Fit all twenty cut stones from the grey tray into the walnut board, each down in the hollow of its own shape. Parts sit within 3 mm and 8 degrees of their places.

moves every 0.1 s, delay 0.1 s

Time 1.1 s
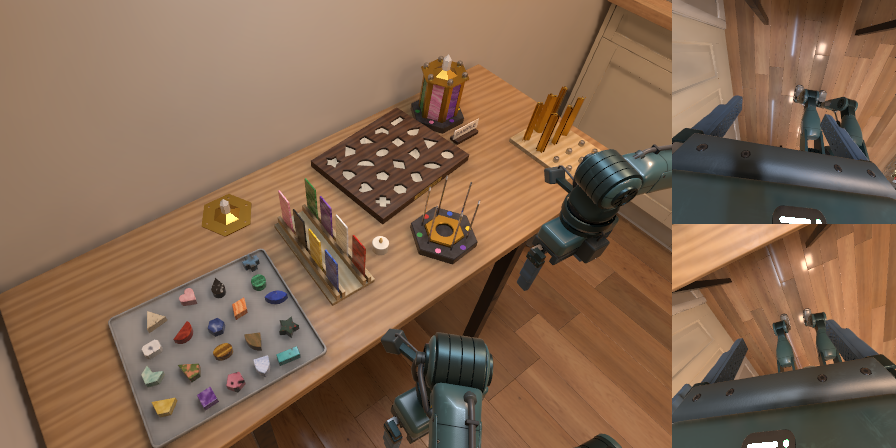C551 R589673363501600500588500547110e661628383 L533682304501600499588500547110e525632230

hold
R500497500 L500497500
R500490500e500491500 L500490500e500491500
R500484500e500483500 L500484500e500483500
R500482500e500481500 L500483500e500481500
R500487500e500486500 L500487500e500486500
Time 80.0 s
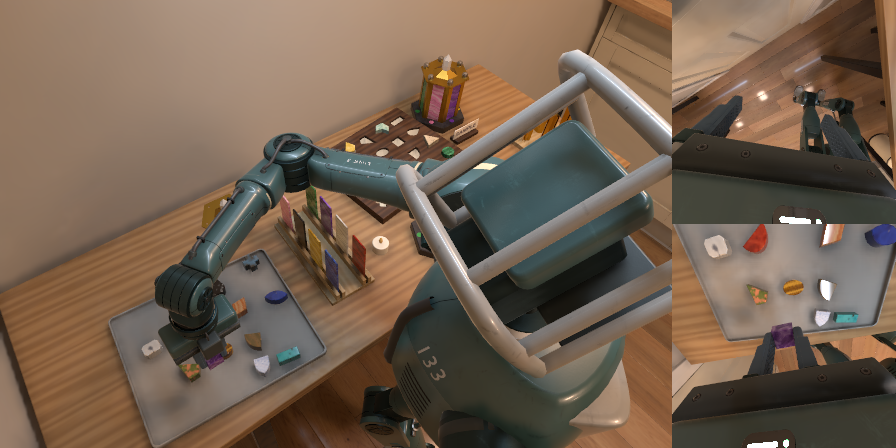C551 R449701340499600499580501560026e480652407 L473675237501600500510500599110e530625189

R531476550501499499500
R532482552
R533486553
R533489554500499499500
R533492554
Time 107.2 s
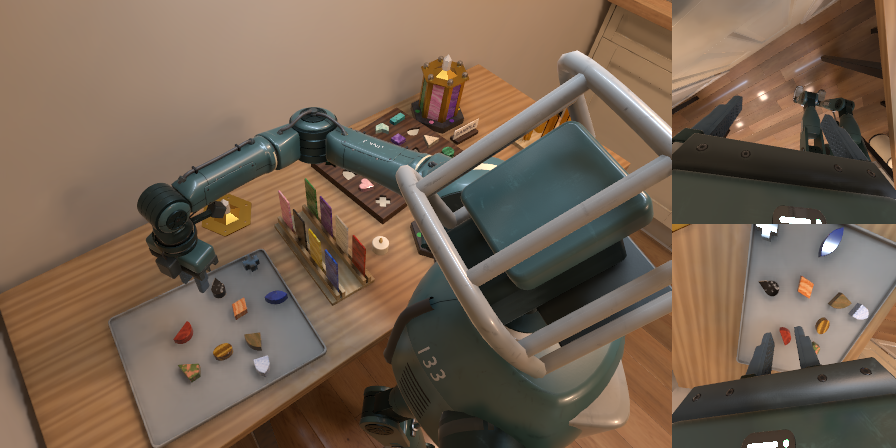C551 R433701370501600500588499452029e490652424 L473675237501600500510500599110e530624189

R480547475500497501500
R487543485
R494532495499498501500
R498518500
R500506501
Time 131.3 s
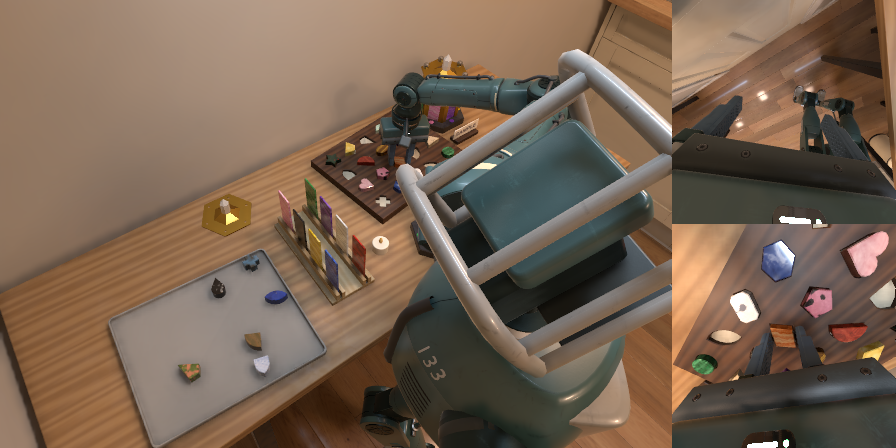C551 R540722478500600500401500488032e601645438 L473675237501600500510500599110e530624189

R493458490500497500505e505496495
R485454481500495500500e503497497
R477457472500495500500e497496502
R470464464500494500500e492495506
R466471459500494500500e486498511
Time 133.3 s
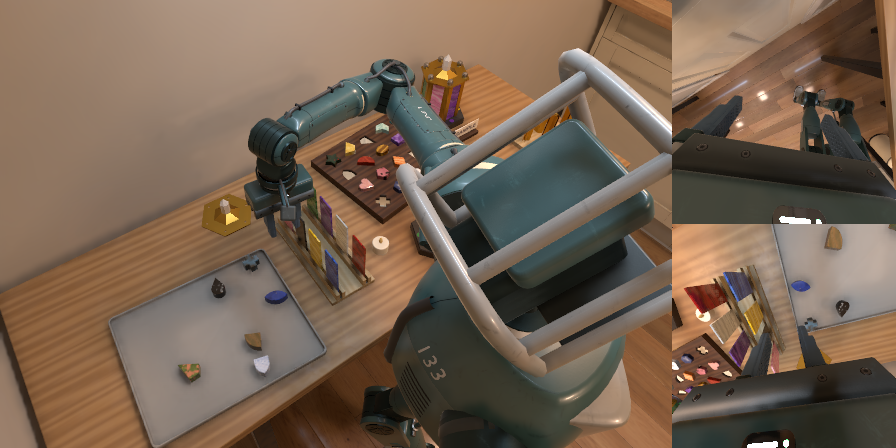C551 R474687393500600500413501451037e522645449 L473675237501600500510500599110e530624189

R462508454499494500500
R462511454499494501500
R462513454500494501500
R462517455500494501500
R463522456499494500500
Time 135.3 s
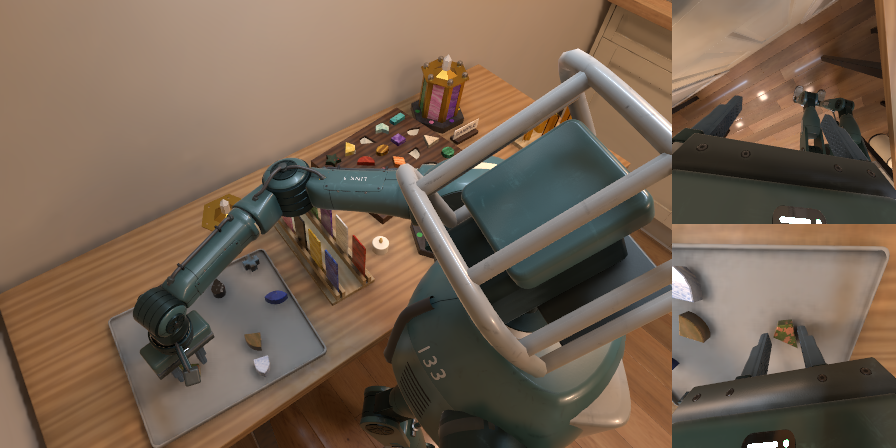C551 R433725342500600500430500429037e480662401 L473675237501600500510500599110e530624189

R500505500
hold
hold
R500499500
R500491500
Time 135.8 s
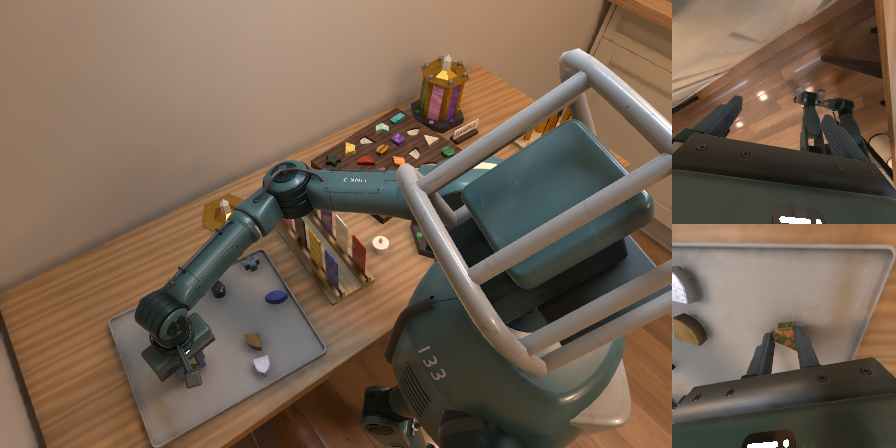C551 R433727342500600500429500429028e480663400 L473675237501600500510500599110e530624189

R500479501500501500500
R502466505500507500500e499481509
R506456510500514500500
R513452520500520500500
R518454530499524499500
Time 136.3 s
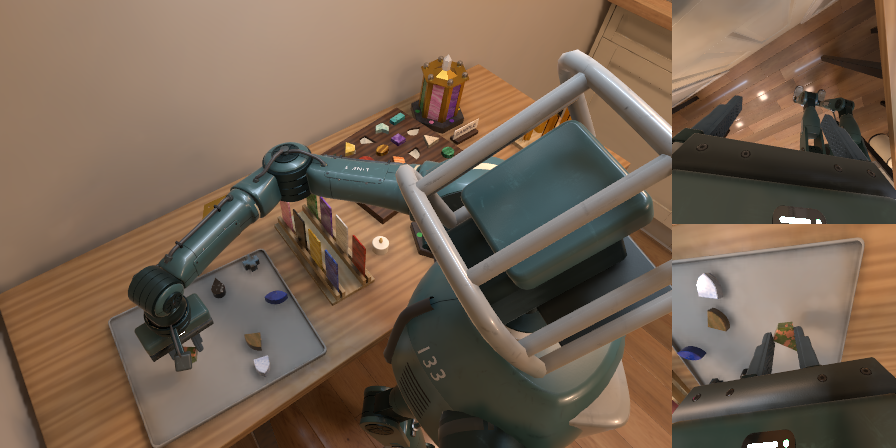C551 R435710345499600500420500440028e480656404 L473675237501600500510500599110e530624189

R523460540499526499500
R527468546500527499500
R529476550500527499500e532488545
R530481552500527499500
R530486553500527499500
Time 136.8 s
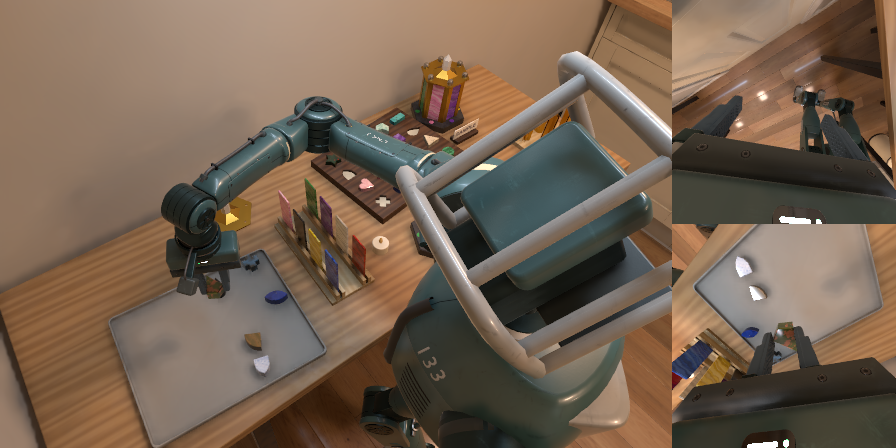C551 R448692369500600500401499486028e492648426 L473675237501600500510500599110e530625189

R531489554500527499500
R532492555500527499500
R532495555500527500500
R531497555500527500500e556495526
R531498554500527499500
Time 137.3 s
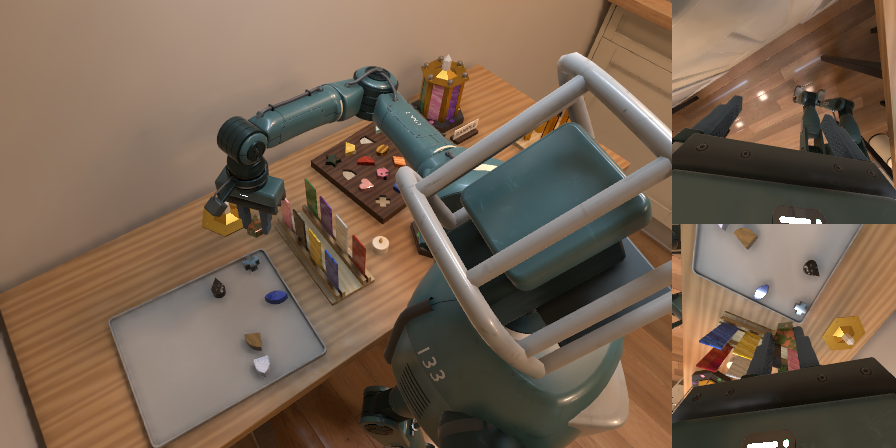C551 R464687399499600499407499537028e517646447 L473675237501600500510500599110e530625189

R532499554500527499500
R531500554501527499500
R531500555501527499500
R531501554500526500500
R531502555500527500500
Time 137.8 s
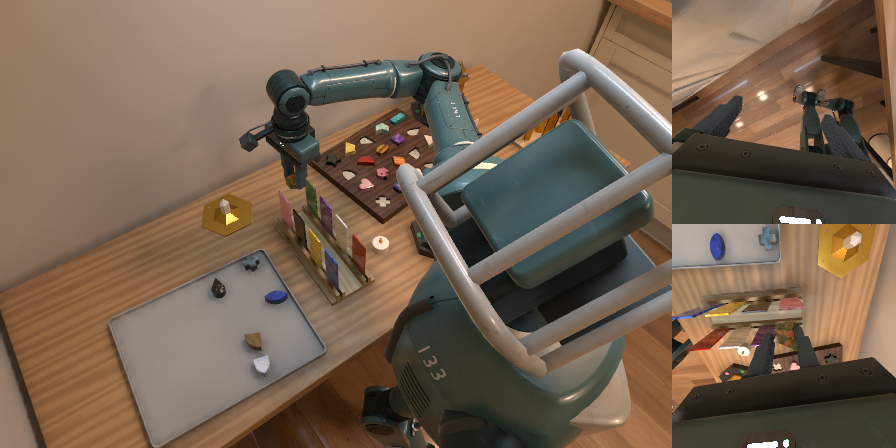C551 R481686430500600500437500578028e548644455 L473675237501600500510500599110e530624189

R531503554500527500500
R531504554500527500500e537499495
R531506554500527500500e531500493
R530508554501526500500
R530511554501526499500
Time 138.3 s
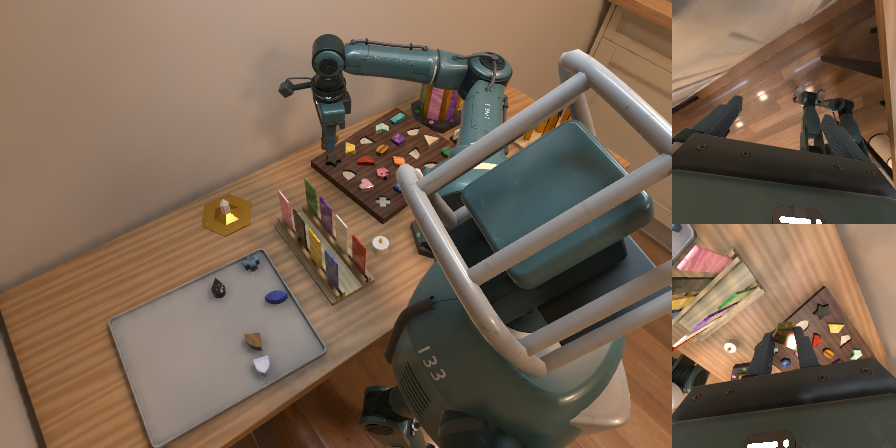C551 R497689460500600499484501599028e571642453 L473675237501600500510500599110e530625189

R530514553500527500500
R530517552500527500500
R529523550501527500500
R526530547501527500500
R521538539500526500500
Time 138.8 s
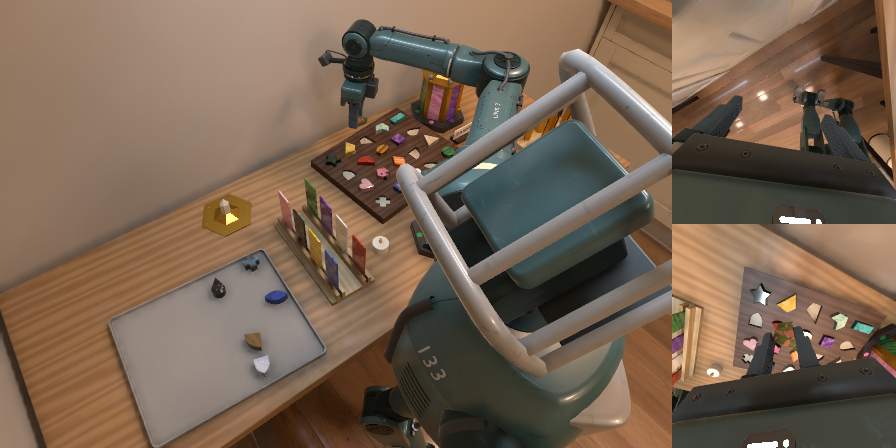C551 R513699489500600500535500594028e578641451 L473675237501600500510500599110e530624189

R516544530500526500500
R509541518501521500500
R503531507501514500500
R500516501500507500500
R499505500
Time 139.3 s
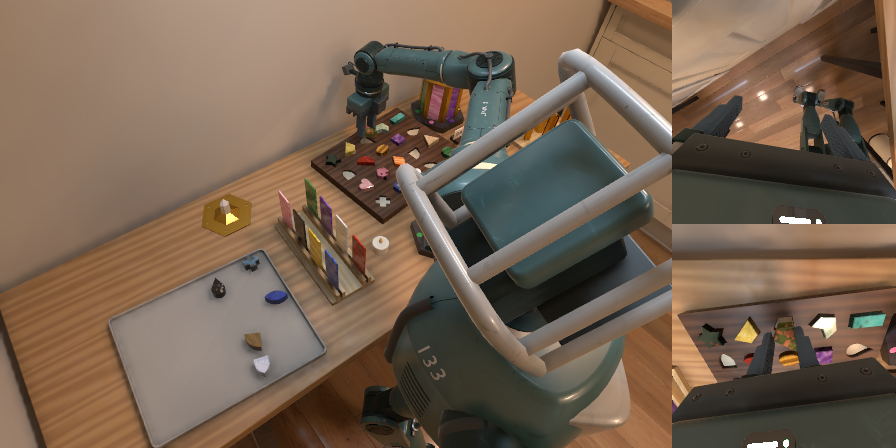C551 R520718500500600500567500574028e574641452 L473675237501600500510500599110e530624189

hold
hold
R499504499
R499508499
R500509499
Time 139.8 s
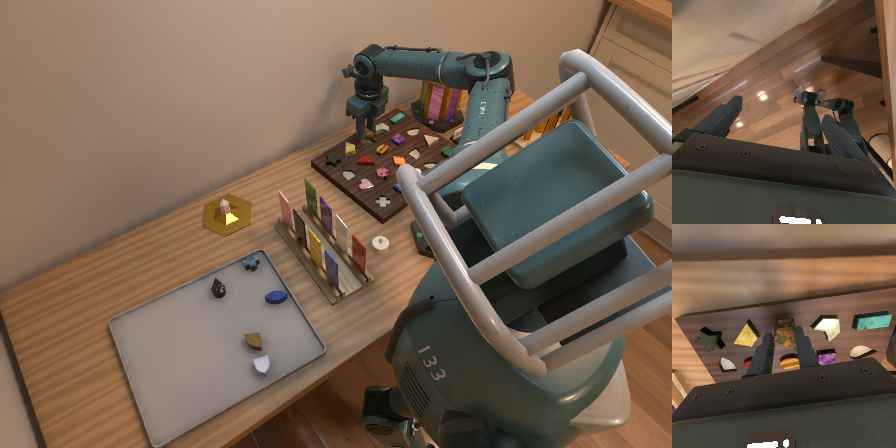C551 R519720500500600500567500574028e573642452 L473675237501600500510500599110e530624189

R501508500
R501507500
R500506500500499500510
R499504500500499500507
R500501500500500500500
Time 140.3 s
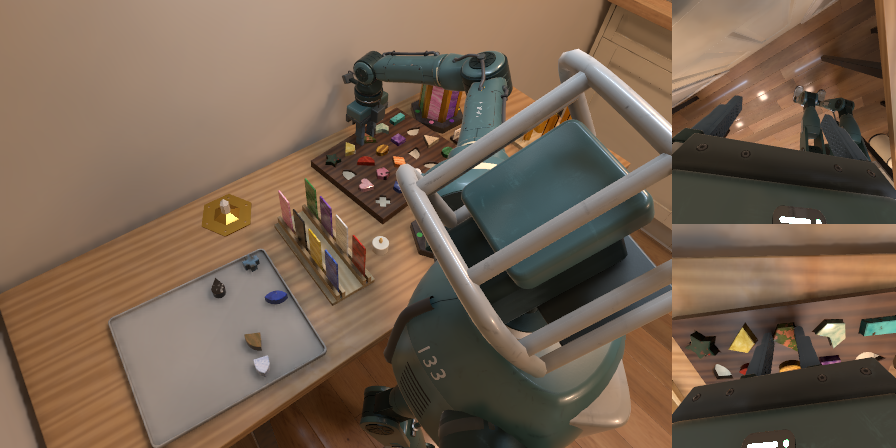C551 R519724500500600500567500574034e572642453 L473675237501600500510500599110e530624189

R500500499
R500498499
R500491500e505503499
R500480499
R498466495500499500500
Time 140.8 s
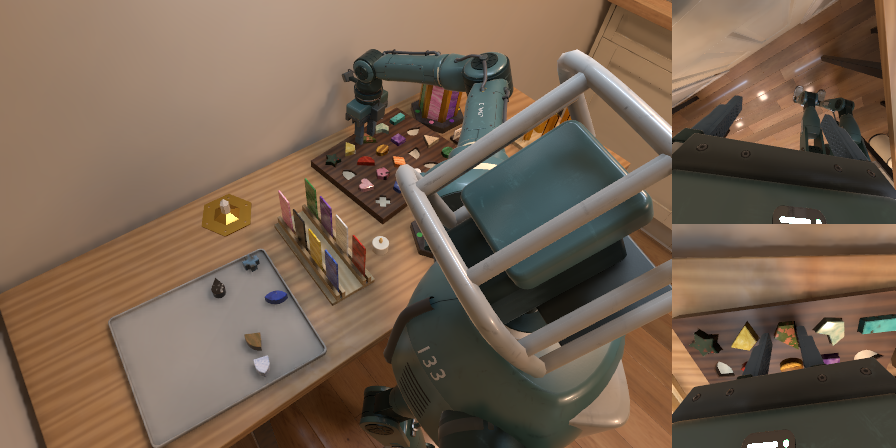C551 R519721500500600500567500574035e573642452 L473675237501600500510500599110e530625189

R495455488500498500503
R490451476500497500500
R485454464500496500500
R481462455500496500500
R478471449500496500500e503502499
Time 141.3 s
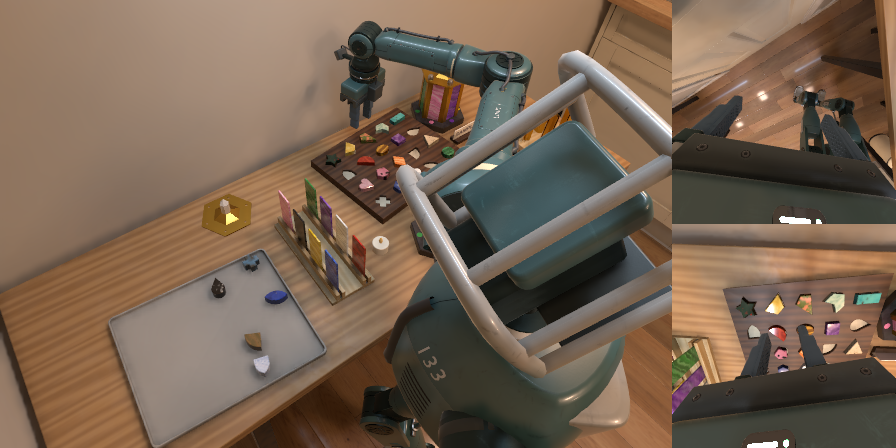C551 R514698487500600501563500578038e580640450 L473675237501600500510500600110e530624189

R476478445499496499500e496504502
R475483443499496499500e490502504
R474488441499496500500e488502505
R475492441499496500500
R474495440499496500500
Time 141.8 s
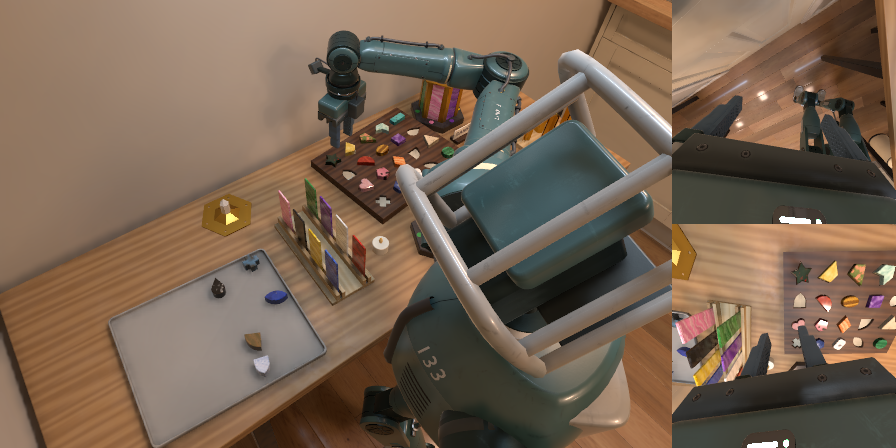C551 R502687457500600501557499582038e578641451 L473675237501600500510500599110e530624189

R474497440499496500500
R474499440499496500500
R474500441499496500500
R474501441499496500500
R474503441499496500500
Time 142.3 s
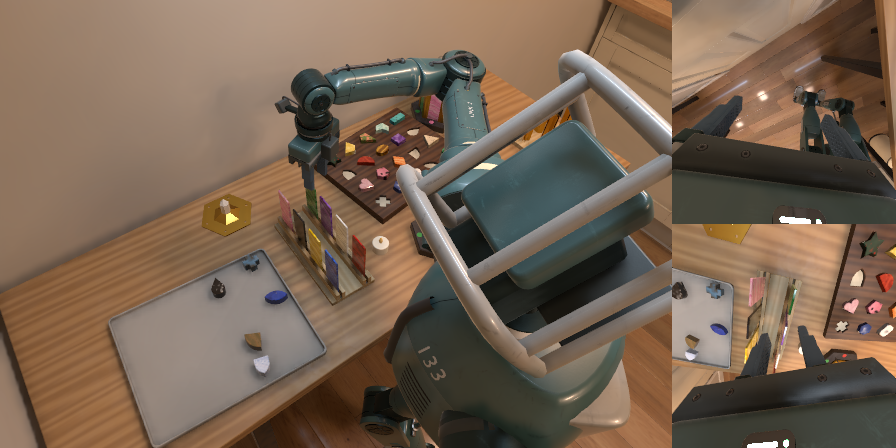C551 R488686424500600501551499586038e559643455 L473675237501600500510500599110e530624189

R475505442499496500500e440505496
R475506442500496500500e438503491
R475509442500497501500
R475512443499497500500
R475517444499496500500
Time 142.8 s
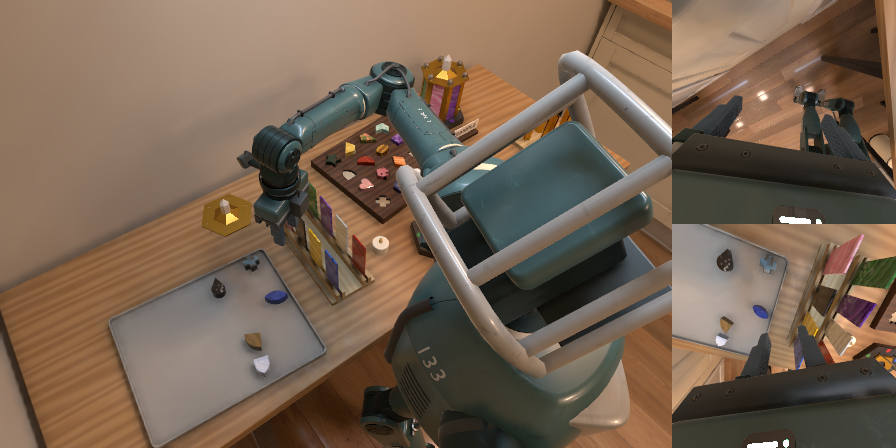C551 R475690391500600501545499589038e525646450 L473675237501600500510500599110e530625189

R476522446499496500500
R477528448499496501500
R479536453500496501500
R483545463500496500500
R488550473499496500500e484522478
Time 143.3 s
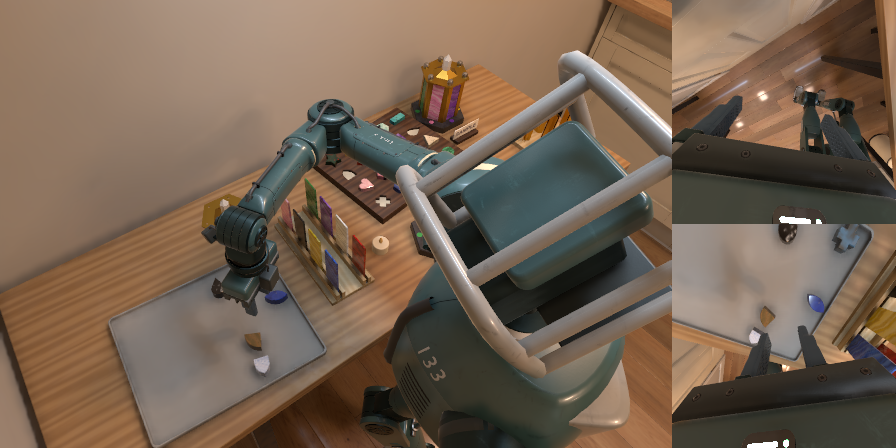C551 R464705363500600501538499593038e498654432 L473675237501600500510500599110e530624189

R493544485499497501500e493517487
R496532494500498501500
R499518499
hold
hold
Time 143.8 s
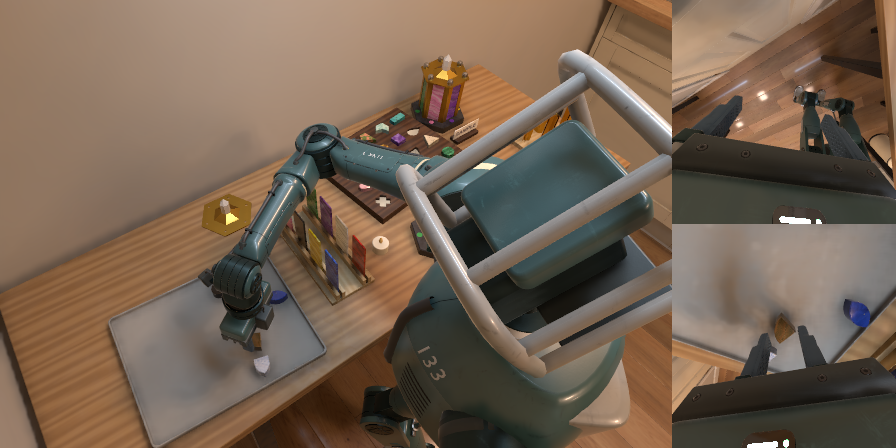C551 R461723357500600500534499594038e493663425 L473675237501600500510500599110e530624189

hold
hold
hold
R500505501
R500509501500499500500
R500510501
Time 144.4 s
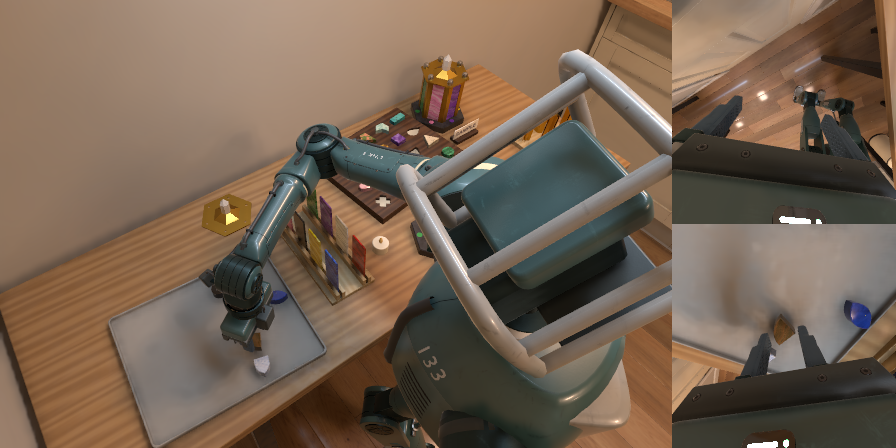C551 R461724357500600500534500594038e494663425 L473675237501600500510500599110e530624189

R499508500500500500461
R500505500
R500502500
hold
R500499500
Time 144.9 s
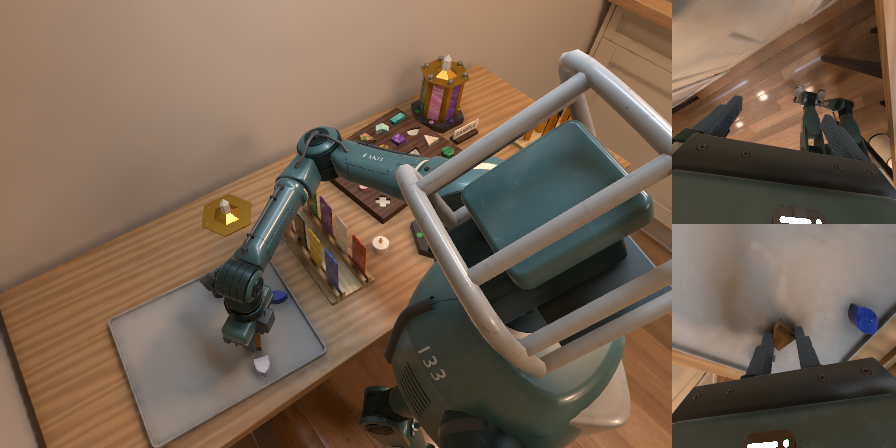C551 R461726357500600500534500594029e494665425 L473675237501600500510500599110e530624189

R500491500
R501480500500499500500
R503466503500495500500
R505455507500490500500
R511451516500485500500
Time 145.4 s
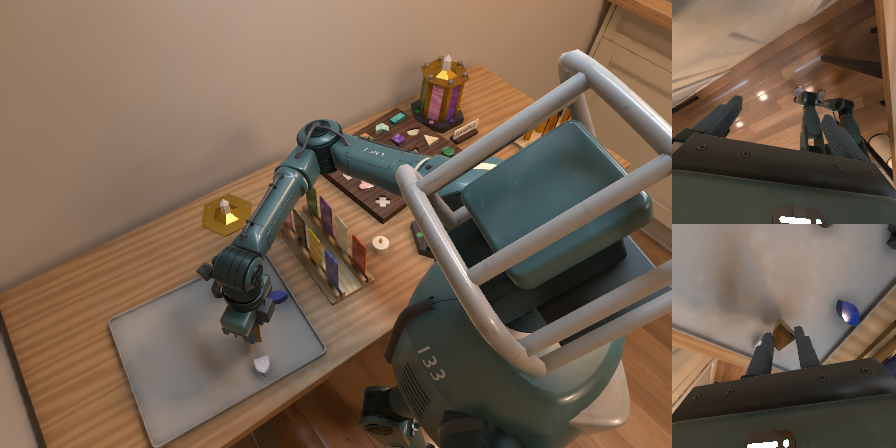C551 R462715358500600500528500596029e494661426 L473675237501600500510500599110e530624189

R517451524500481500500
R524456533500480499500e528475530
R529463540501480499500
R532471545501480499500
R534478547500480499500
